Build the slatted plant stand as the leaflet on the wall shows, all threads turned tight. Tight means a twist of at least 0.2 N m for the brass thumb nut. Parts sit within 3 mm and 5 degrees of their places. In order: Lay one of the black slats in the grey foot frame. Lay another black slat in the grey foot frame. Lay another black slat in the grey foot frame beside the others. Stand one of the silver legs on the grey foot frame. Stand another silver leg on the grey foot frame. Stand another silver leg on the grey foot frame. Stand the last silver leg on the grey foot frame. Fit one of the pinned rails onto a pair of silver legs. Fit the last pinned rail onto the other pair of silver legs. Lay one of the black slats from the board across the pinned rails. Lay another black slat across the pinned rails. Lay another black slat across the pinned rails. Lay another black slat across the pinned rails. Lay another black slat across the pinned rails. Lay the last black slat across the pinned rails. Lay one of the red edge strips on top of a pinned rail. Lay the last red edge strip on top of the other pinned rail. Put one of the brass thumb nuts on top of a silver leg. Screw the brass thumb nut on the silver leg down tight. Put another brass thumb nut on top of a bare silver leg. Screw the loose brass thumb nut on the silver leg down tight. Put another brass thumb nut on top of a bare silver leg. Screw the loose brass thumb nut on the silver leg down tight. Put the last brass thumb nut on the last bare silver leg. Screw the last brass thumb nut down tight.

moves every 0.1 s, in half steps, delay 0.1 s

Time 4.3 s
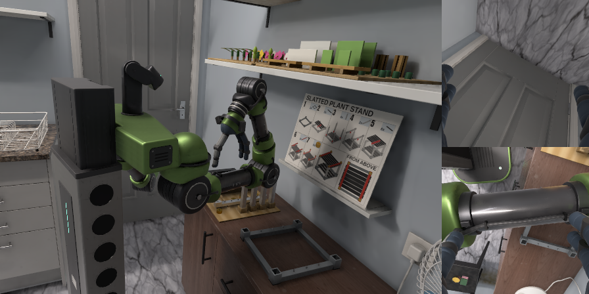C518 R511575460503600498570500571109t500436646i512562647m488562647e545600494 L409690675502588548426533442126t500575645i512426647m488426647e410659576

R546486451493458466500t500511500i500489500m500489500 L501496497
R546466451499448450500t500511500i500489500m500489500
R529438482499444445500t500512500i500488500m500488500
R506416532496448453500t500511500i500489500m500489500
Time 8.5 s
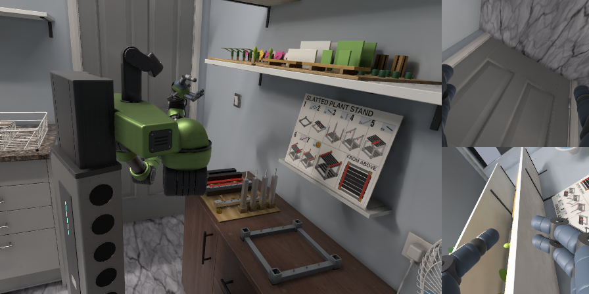C518 R474528544562475426546588509035t500473646i512526646m488526646e460609518 L409678675502588548426533442126t500575645i512426647m488426647e411648576

R500446496e501444502 L499446498e499448503
R500448496e501446502 L499448498e501448502
R500450496e500448500 L501448497e501448502
R500450496e500446500 L501448497e501448502
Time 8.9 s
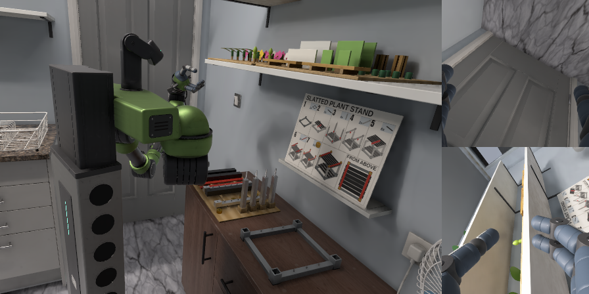C518 R474517544562475426546588509035t500473646i512526646m488526646e460598518 L409668675502588548426533442126t500575645i512426647m488426647e410637577

R500450496e500446500 L501448497e500448500
R498448496e500444500 L499446498e501446502
R498446496e500444500 L498446496e501446502
R498446496e501444502 L498444496e499446503
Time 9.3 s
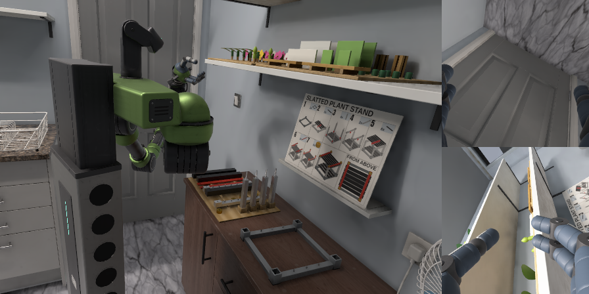C518 R474509544562475426546588509035t500473646i512526646m488526646e460589518 L409659675502588548426533442126t500575645i512426647m488426647e410628576

R500448496e501444502 L500446496e501446502
R500446496e501444502 L501444497e501446502
R500448496e500446500 L501446497e501446502
R500448496e501446502 L499446498e499446503
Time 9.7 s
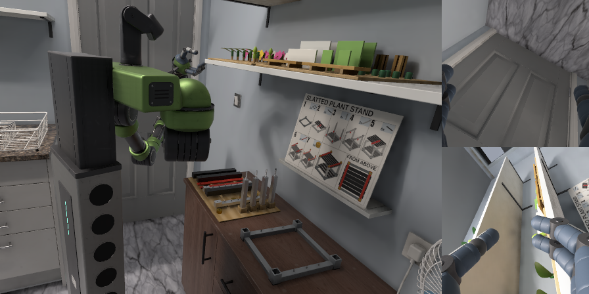C518 R474500544562475426547588509035t500473646i512526646m488526646e460580518 L409650675502588548426533442126t500575645i512426647m488426647e411619576

R500450496e500446500 L499448498e499446503
R500450496e500446500 L499448498e501446502
R500454496e500450500 L501454497e500448500
R500464496e501458497 L500462496e500454500
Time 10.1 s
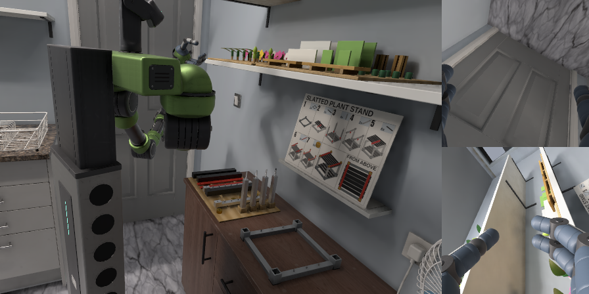C518 R474491544562475426546588509035t500473646i512526646m488526646e460572518 L409641675502588548426533442126t500575645i512426647m488426647e410610576

R500476496 L500476496e500468500
hold
hold
hold
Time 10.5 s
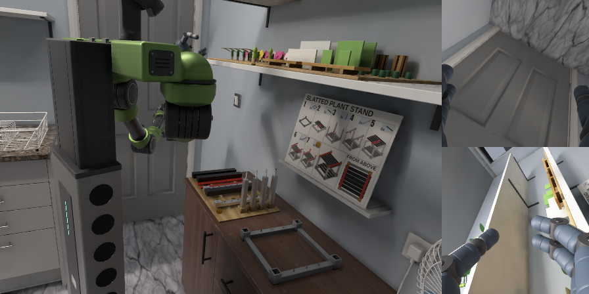C518 R474488544562475426547588509035t500473646i512526646m488526646e460569518 L409638675502588548426533442126t500575645i512426647m488426647e410607576

R500498496
hold
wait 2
R500492496 L499492498
R500484496e501480502 L499482498e499482503
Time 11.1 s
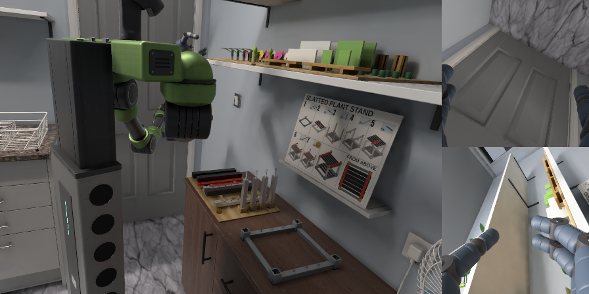C518 R474488544562475426547588509035t500473646i512526646m488526646e460569518 L409638675502588548426533442126t500575645i512426647m488426647e410607576

R500470496e501468502 L499470498e499470503
R499458494e500456500 L501456497e501456502
R499448494e499446503 L500446496e501450502
R499438494e500438504 L500434496e500444504
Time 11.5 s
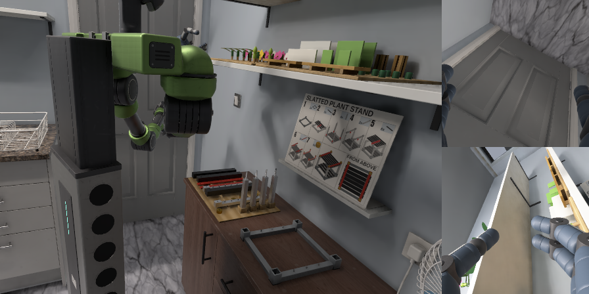C518 R474481544562475426547588509035t500473646i512526646m488526646e460563518 L409631675502588548426533442126t500575645i512426647m488426647e410601576

R500436496e500436504 L498434496e500442504
R500440496e499440503 L499440498e500442504
R500446496e501442502 L499444498e500444504
R500446496e501444502 L501444497e502446504
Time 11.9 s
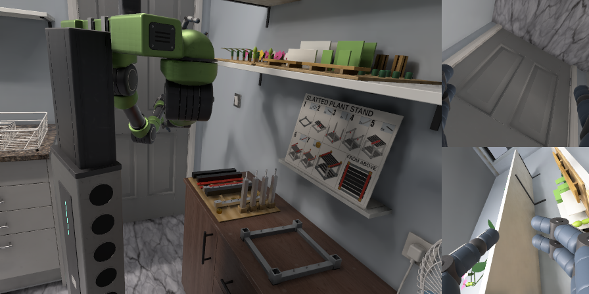C518 R474472544562475426547588509035t500473646i512526646m488526646e460555518 L409622675502588548426533442126t500575645i512426647m488426647e410594576

R500450496e501446502 L501446497e501448502
R500450496e500446500 L500448496e501448502
R500450496e500446500 L500448496e501446502
R499446494e500442500 L500446496e499444503
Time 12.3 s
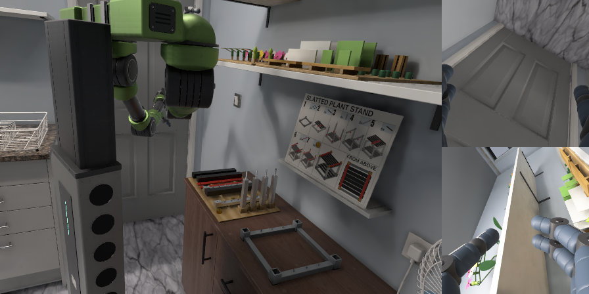C518 R474463544562475426547588509035t500473646i512526646m488526646e460546518 L409613675502588548426533442126t500575645i512426647m488426647e411585576

R499444494e501442502 L499442498e499442503
R499444494e499442503 L499442498e500442504
R500446496e499442503 L499444498e500444504
R500446496e501444502 L500446496e501446502
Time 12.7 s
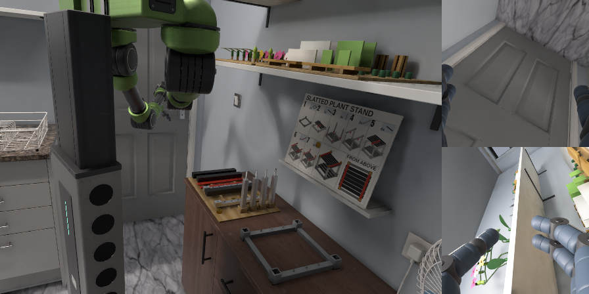C518 R474454544562475426546588509035t500473646i512526646m488526646e460537518 L409604675502588548426533442126t500575645i512426647m488426647e410576576

R500448496e501444502 L500448496e501446502
R500446496e501442502 L500444496e501444502
R499446494e501442502 L501442497e500444504
R499448494e501444502 L499444498e500444504
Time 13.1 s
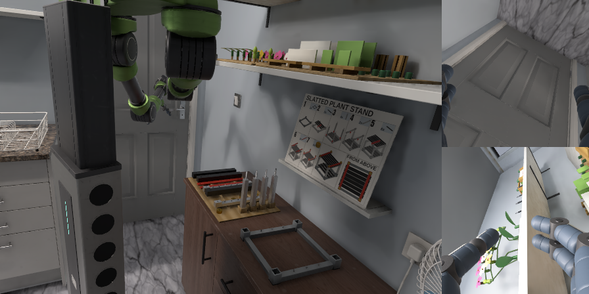C518 R474445544562475426547588509035t500473646i512526646m488526646e460528518 L409595675502588548426533442126t500575645i512426647m488426647e410567576

R499450494e500446500 L498448496e499446503
R500456496e500448500 L498454496e500446500
R500464496e500456500 L500464496e500454500
R500478496 L500476496e500468500
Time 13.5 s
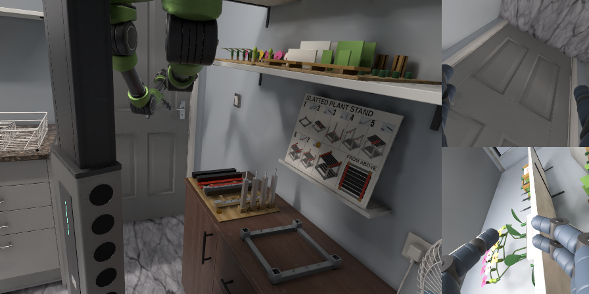C518 R474437544562475426546588509035t500473646i512526646m488526646e460519518 L409587675502588548426533442126t500575645i512426647m488426647e410558576

hold
hold
hold
hold
B501505500
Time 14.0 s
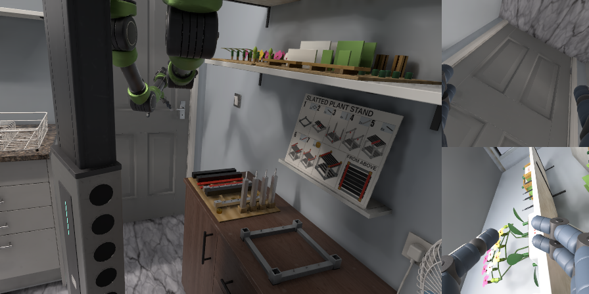C518 R474435544562474426547588509035t500473646i512526646m488526646e460516518 L409585675502588548426533442126t500575645i512426647m488426647e410554576

B504512500
B507522500
B510530500
L496504506 B513538500
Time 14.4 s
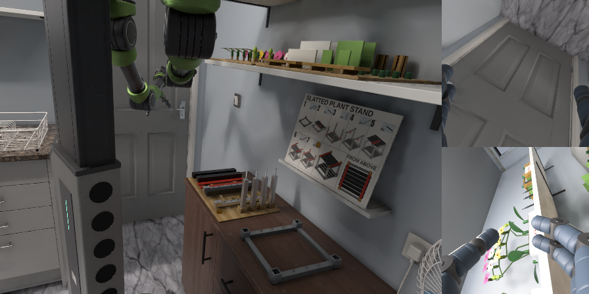C518 R472435548562475426546588509035t500473646i512526646m488526646e458516522 L407584680502588548426533442126t500575645i512426647m488426647e408554580

B515544501
B516549501
B517552500
B517553500
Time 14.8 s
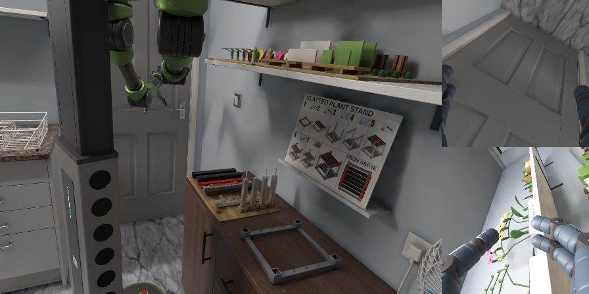C518 R463435569563474426547588509035t500473646i512526646m488526646e450516540 L398585700502588548426533442126t500575645i512426647m488426647e401554598

B517552501
B517551501
B516548500
B514543500
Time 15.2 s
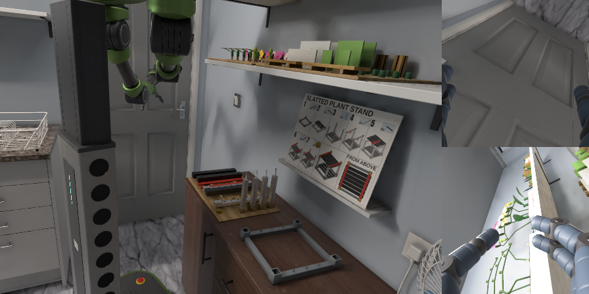C518 R453435590563475426547588509035t500473646i512526646m488526646e440516562 L388585721502588548426533442126t500575645i512426647m488426647e391554619

B512537500
B510530500
B507521500
B504512500
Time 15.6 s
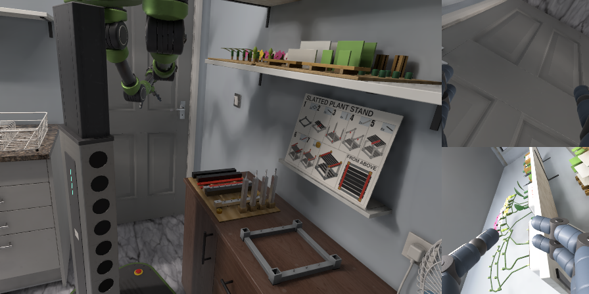C518 R447435605563474426547588509035t500473646i512526646m488526646e434517577 L382586736502588548426533442126t500575645i512426647m488426647e384554635

hold
hold
hold
R498498496
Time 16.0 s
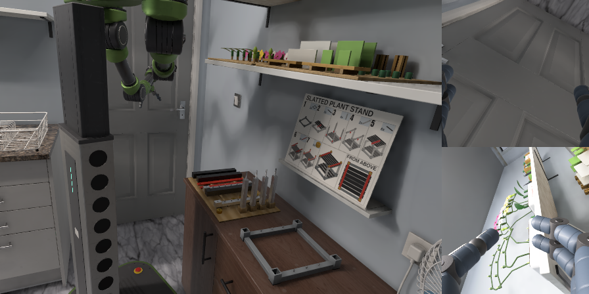C518 R447435605563475426546588509035t500473646i512526646m488526646e432517580 L382585737502588548426533442126t500575645i512426647m488426647e383554638

hold
hold
hold
hold
